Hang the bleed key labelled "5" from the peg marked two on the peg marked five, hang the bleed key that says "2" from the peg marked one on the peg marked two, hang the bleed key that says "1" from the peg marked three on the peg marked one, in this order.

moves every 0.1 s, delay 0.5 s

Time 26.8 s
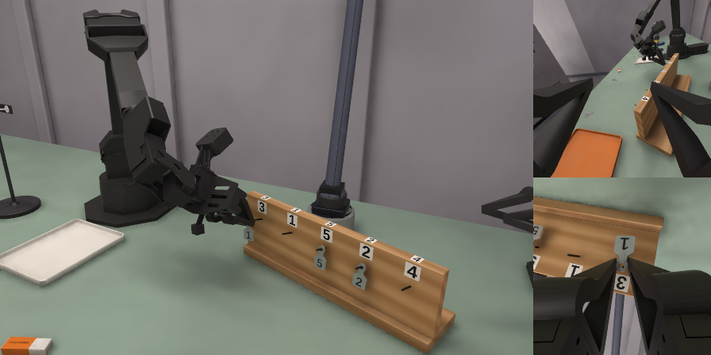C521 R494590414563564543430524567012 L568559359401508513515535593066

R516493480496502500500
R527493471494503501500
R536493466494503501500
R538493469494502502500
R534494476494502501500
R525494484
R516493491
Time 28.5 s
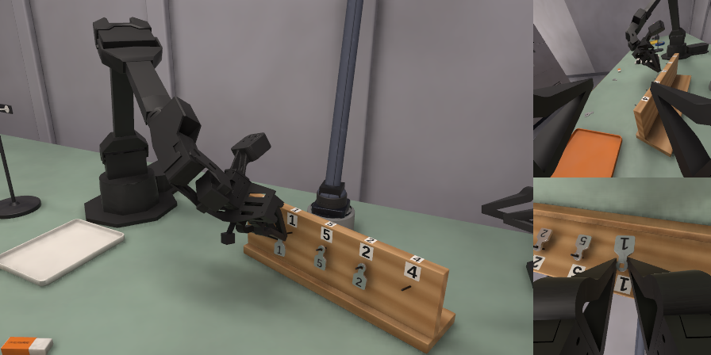C521 R508591402562570535432526569012 L568559359401508513515535593066

hold
hold
hold
R503486500
hold
hold
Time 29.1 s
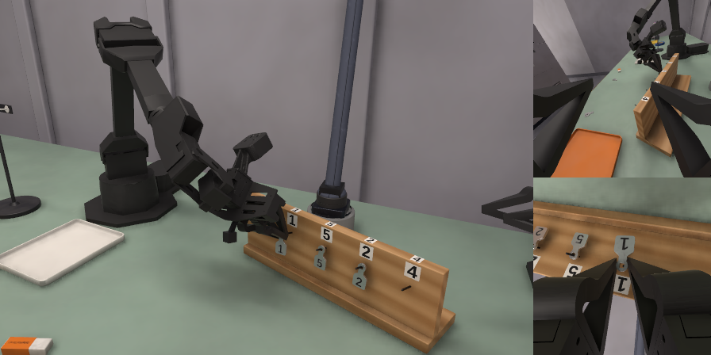C521 R508591403562570535432526569012 L568559359401508513515535593066

R503485500497500498500
R504485501
R505485502
R506487504
R508489506498500498500
R510489508
R511488508
R509488506
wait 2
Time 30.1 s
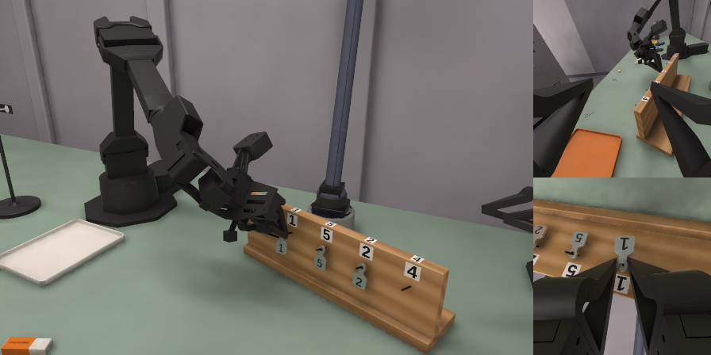C521 R509591404562570535432526569012 L568559359401508513515535593066

hold
R503485500498501497511
hold
hold
R503485500497500498500
